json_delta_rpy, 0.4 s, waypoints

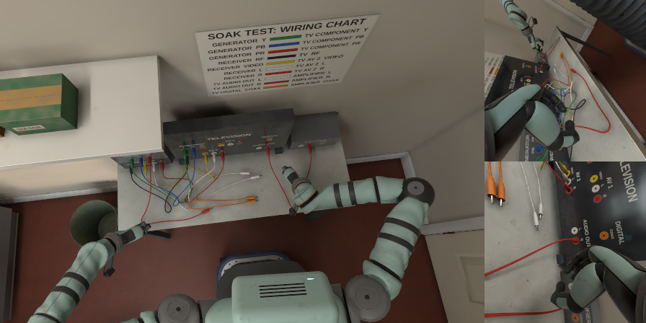R 478 -156 85, 22 -34 -91, 84 54 0, 8, tips 15 24 90, 15 54 92, 5 36 62. L 348 399 125, 39 14 -91, -29 96 2, 9, tips 14 -24 91, 15 -55 92, 5 -36 62. Base. Camera 226 63 1218, 28 -3 -96, -11 -99 0

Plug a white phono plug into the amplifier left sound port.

{"right": {"position": {"x": 22.1, "y": 108.8, "z": -16.1}, "rotation": {"roll": -0.2, "pitch": -0.3, "yaw": -17.1}, "thumb": {"thumb_x": -0.1, "thumb_y": -0.1, "thumb_z": 0.0}, "index": {"index_x": 0.0, "index_y": 0.0, "index_z": -0.6}, "middle": {"middle_x": 0.0, "middle_y": 0.1, "middle_z": 0.1}}, "left": {"position": {"x": -7.9, "y": 2.1, "z": -1.4}, "rotation": {"roll": -1.1, "pitch": 0.2, "yaw": 0.5}, "thumb": {"thumb_x": 0.0, "thumb_y": 0.1, "thumb_z": 0.1}, "index": {"index_x": 0.0, "index_y": -0.1, "index_z": 0.1}, "middle": {"middle_x": -0.1, "middle_y": 0.0, "middle_z": 0.1}}, "base": {"forward": -0.1, "left": 0.3, "turn_left": 0.0}}
